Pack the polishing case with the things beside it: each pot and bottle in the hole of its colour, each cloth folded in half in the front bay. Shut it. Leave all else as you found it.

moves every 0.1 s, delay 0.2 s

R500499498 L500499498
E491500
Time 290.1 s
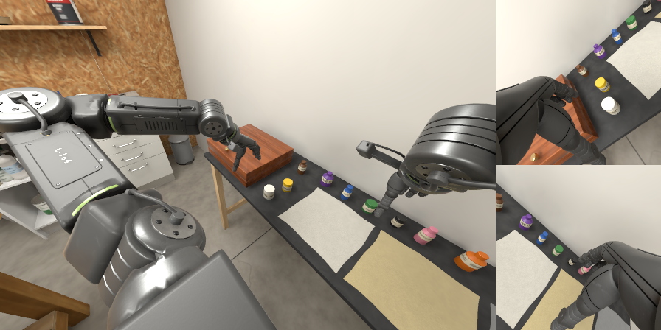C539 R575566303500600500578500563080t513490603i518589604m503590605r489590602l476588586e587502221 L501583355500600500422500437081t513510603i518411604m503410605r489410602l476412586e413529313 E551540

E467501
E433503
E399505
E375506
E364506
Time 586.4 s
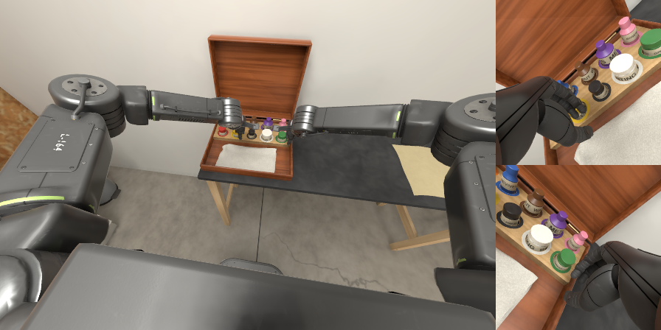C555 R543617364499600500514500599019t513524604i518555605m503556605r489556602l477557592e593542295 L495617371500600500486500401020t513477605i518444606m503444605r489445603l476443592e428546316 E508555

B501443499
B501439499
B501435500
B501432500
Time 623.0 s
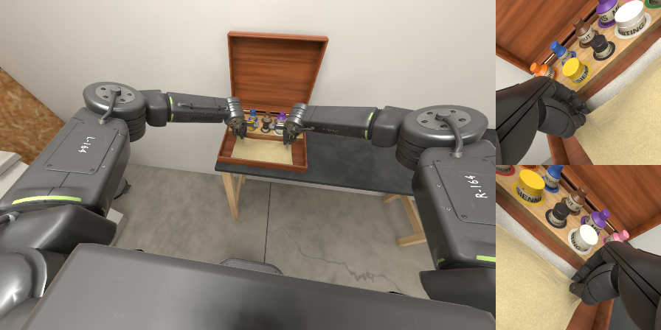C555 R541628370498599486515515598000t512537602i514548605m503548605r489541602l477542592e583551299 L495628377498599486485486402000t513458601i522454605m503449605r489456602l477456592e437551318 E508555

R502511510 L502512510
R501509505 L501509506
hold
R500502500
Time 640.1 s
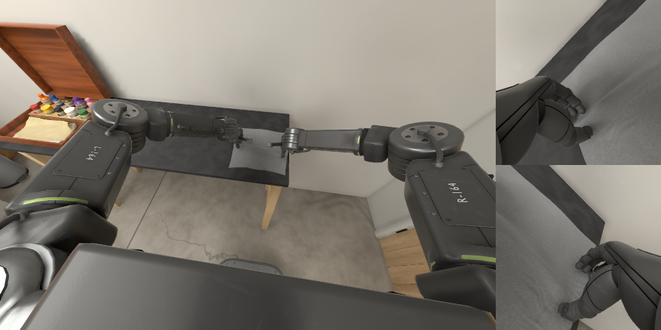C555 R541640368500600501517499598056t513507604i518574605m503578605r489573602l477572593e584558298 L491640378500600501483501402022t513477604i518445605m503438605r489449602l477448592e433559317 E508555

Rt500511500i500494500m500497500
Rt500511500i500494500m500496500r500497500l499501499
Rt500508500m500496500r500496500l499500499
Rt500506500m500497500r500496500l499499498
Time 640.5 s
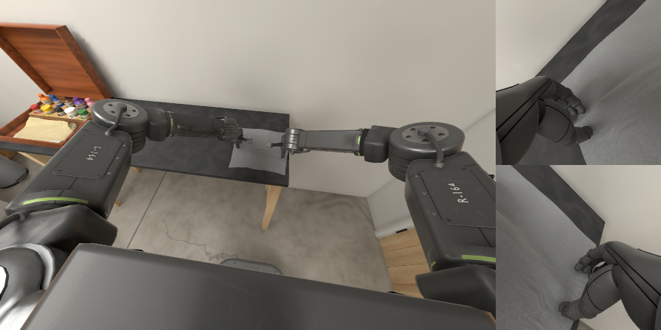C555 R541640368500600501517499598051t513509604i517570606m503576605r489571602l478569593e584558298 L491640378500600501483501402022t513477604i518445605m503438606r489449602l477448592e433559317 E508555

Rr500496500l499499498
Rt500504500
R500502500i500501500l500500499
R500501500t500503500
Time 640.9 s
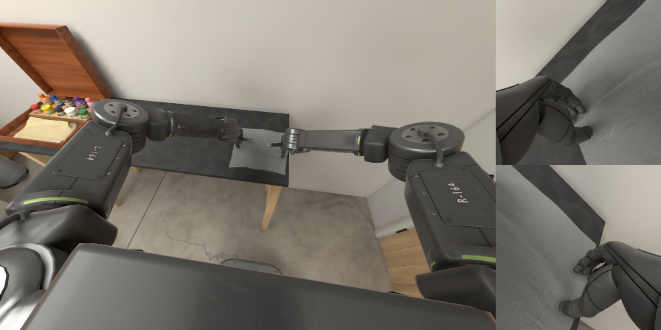C555 R541640368500600501517499598046t513510605i517566606m503572605r489566602l477567592e584558299 L491640379500600501483501402022t513477604i518445605m503438606r489449602l477448592e433559317 E508555

R500497500
R500492501
R501489503
R500489506500500500500t500496500i500503500m500499500r500506500l500506500
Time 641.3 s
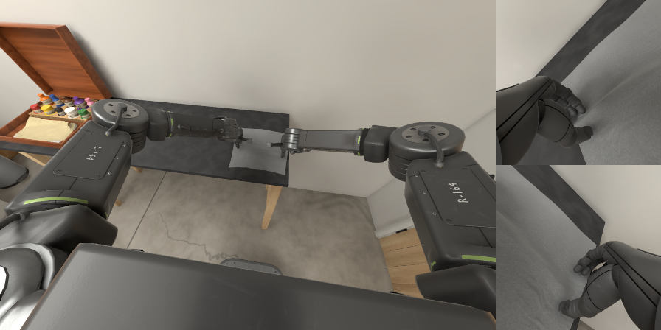C555 R541640368500600501517499598046t513511605i517567606m503572605r489565602l477566591e584558298 L491640378500600501483501402022t513477604i518445605m503438605r489449602l477448592e433559317 E508555

R500492507t500493500i500506500m500501500r500508500l500508500
R500495507499500499500
R500497505
Rl500501500
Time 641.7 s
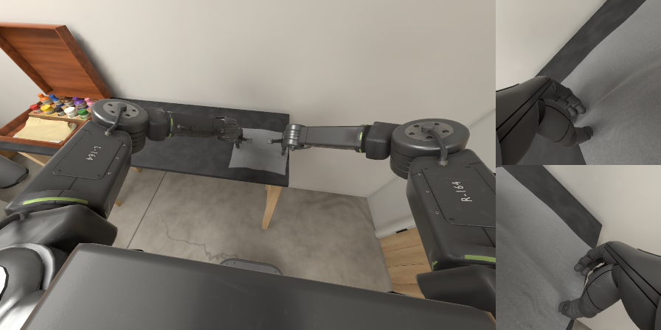C555 R541637370500600501517499598051t513508605i518571606m503572605r489571603l477573592e584556298 L491640378500600501483501402023t513477604i518445605m503439606r489449602l477448592e433559317 E508555

hold
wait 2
Lt500496499i500502500m500505499
L499503497500500500500t501491498i500504499m500506499
Lt501490498i500505499m500507499
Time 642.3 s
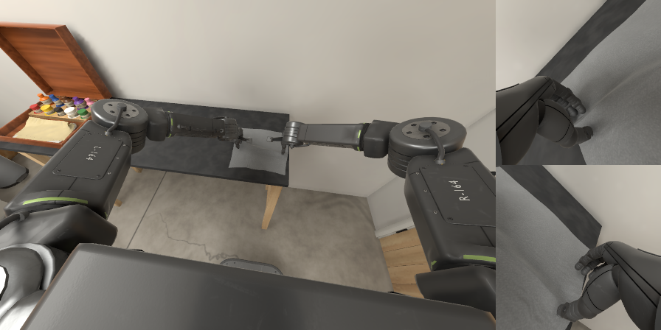C555 R541636371501600500517499598054t513506605i518573606m503573605r489573602l477575591e583556299 L491640378500600501483501402022t513477604i518446605m503439606r489449602l477448592e433559316 E508555

L499502497501500500500
L499503497
L499503497501500500500t500497499i500502500m501506499r500501500l500501500
hold
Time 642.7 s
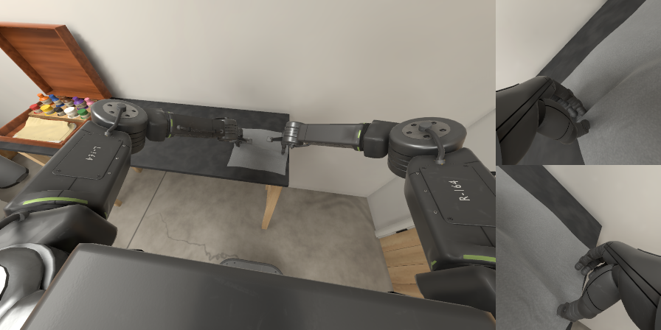C555 R541636371501600500517499598054t513506605i518573606m503573605r489573602l477575591e583556299 L491640378500600502483502402010t514468602i518450604m503441605r489449602l477448592e433559316 E508555

Lm500506499r500501500
Li500502499r500501500l500501500
Lt500498499
Lr500501500
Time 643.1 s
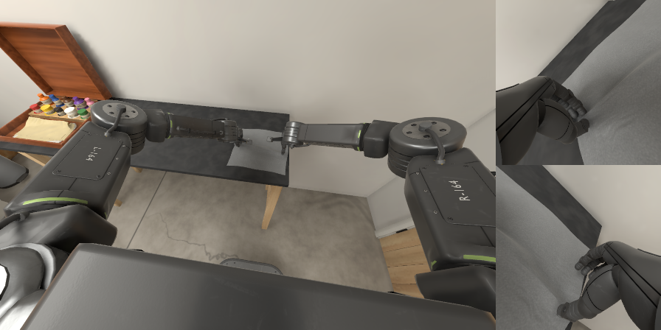C555 R541636371501600500517499598054t513506605i518573606m503573605r489573602l477575591e583556299 L491640378500600503483503402007t514467602i518451604m503444605r489450602l477449592e432559316 E508555

hold
Lt500498500
hold
L500503498
Li500502500m500504500l500501500
hold
Li500503500r500501500
Lt500497499l500501500
L499503497m501504499
Li500503499r500501500
hold
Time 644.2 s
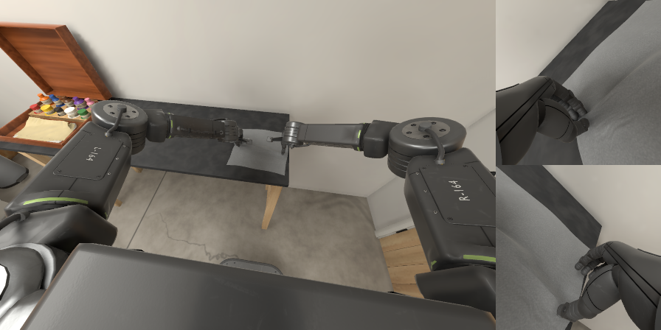C555 R541636371501600500517499598054t513506605i518573606m503573605r489573602l477575591e583556299 L491640378500600503483503402005t514466602i518452604m503445605r489452602l477451592e432559316 E508555

hold
Lt501491497i499507498m500503500l500501500
Lt502483492i499511496m500505499
L500502498i499512496r500501500
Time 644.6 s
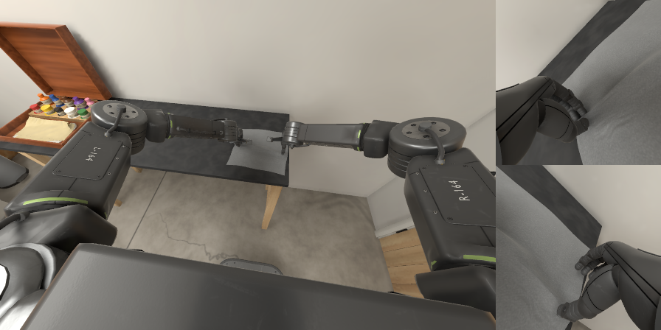C555 R541636371501600500517499598054t513506605i518573606m503573605r489573602l477575591e583556299 L491640378500600503483503402003t514465602i518451604m504449604r489453602l477451592e432559316 E508555

Lt502484492i499513495m500504498l500501500
L499501498r500502500
Lt502484492m500505498l500501500
hold
L499502498i500514495
Ll501501500
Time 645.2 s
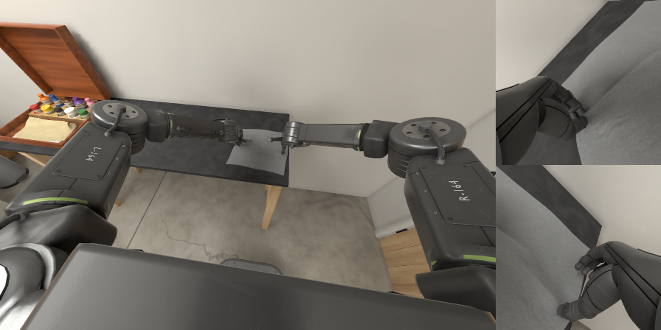C555 R541636371501600500517499598054t513506605i518573606m503573605r489573602l477575591e583556299 L491640378501600503483503402000t513463602i517451605m503452604r489455602l477453592e432559316 E508555

Lt502483492
Lr500501500
hold
Li500515495m500505498l500501500
hold
Lt502482491m500506498r500501500
Rr500498500l500497500 Ll500501500
R500500499t500504500i500498500m500499500 Li500515494r500501500
R499501499t500501500m500498500 L499503498500500500500
R499503498500500501500t500501500i500499500m500499500
R499504498t500506500i500497500m500498500 Lt501481490i497515494m501506498
R499505498t500500499i500500499m500499500
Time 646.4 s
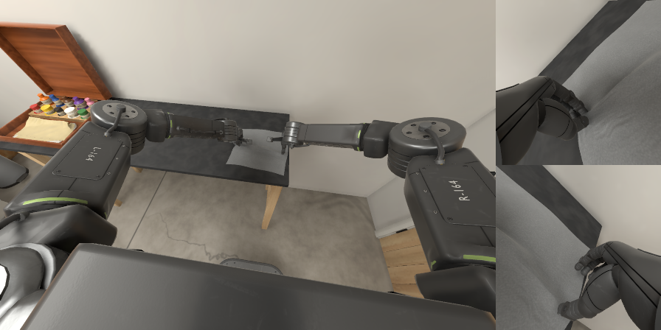C555 R541636371501600500517499598051t513508605i517571606m503572605r489571602l477572592e583556299 L491640378500600503483503402000t515463602i520452605m503452604r489457602l477455592e432559316 E508555

R499504498t500504500i500497500m500498500 Lr500501500
R499503498t500498500i501500500m500499500 Ll500501500
Rt500499500i500500501
Ri500501500
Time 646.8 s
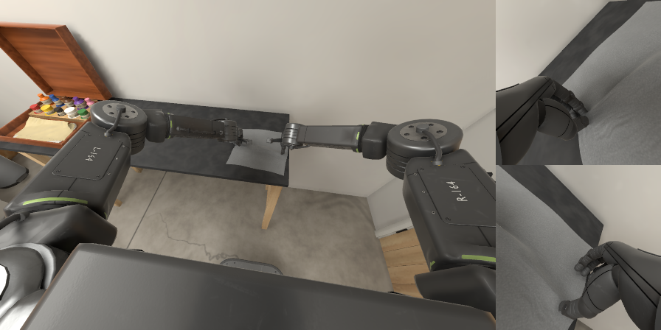C555 R541638371500600500517500598048t513510604i517570605m504570605r489571603l477572591e582557299 L491640378501600503483503402000t514463602i518452605m503453604r489457602l477455592e432559316 E508555

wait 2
R500500499
R500502500
R500503500
R500504499
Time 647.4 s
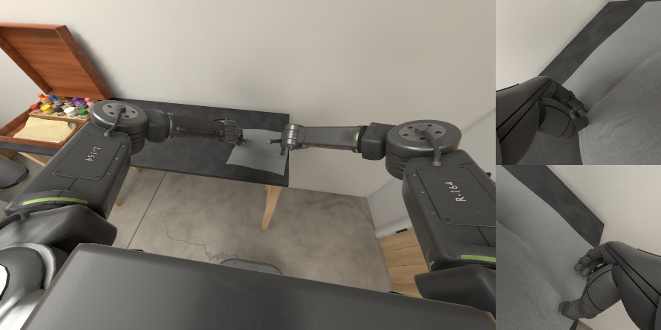C555 R541639370500600500517500598048t513509604i518570605m504570605r489571603l477572591e583558299 L491640378501600503483503402000t514463602i518452605m503453604r489458602l477456592e432559316 E508555

R499504499
R499504499
R499504499
R500504499
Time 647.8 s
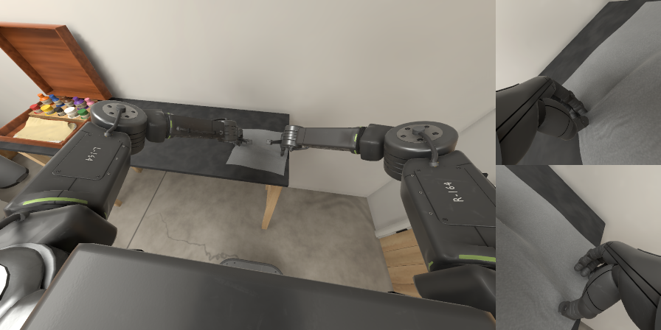C555 R541640371500600500517500598048t513509604i518570605m504570605r489571603l477572591e582558299 L491640378501600503483503402000t514463602i518452605m503453604r489458602l477456592e432559316 E508555

hold
L499503498
Rm500501501
R500503499
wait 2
Rt500506500i500494500m500495500r500495500l500494500
Rt500512500i500489500m500489500r500489500l500488500
Rt500505500i500499500m500499500r500494500l500495500
